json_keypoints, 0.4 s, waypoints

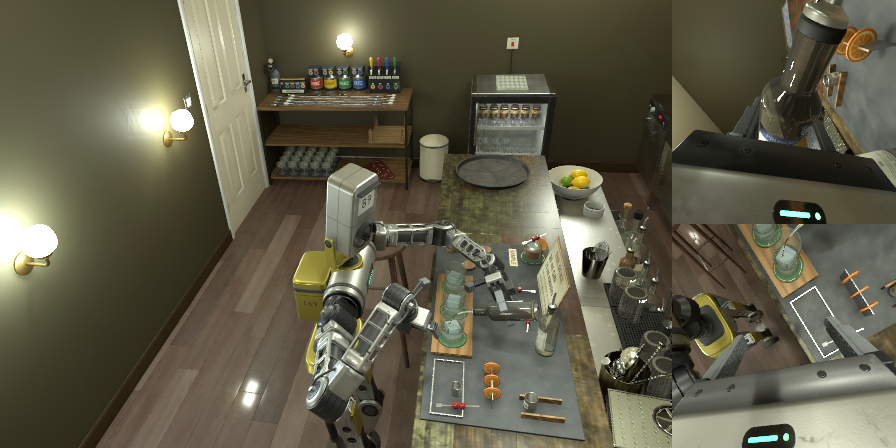R 276 -232 223, 18 46 -87, 94 -35 0, 110. L 522 -112 182, 17 -98 -10, 39 16 -91, 54. Base. Camera 361 -1300 1249, -22 82 -54, 98 20 -8
{"right": {"points": [255.3, -287.9, 326.7, 215.7, -209.3, 222.4, 337.3, -255.2, 222.6]}, "left": {"points": [502.0, 5.4, 194.3, 536.8, -106.3, 148.9, 508.1, -118.1, 215.6]}, "base": [0.0, 0.0, 0.000]}

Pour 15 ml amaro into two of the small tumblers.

{"right": {"points": [254.2, -287.2, 326.9, 215.4, -208.4, 222.5, 336.6, -255.4, 222.9]}, "left": {"points": [518.5, 0.9, 174.3, 537.1, -107.4, 116.8, 529.5, -122.6, 177.8]}}
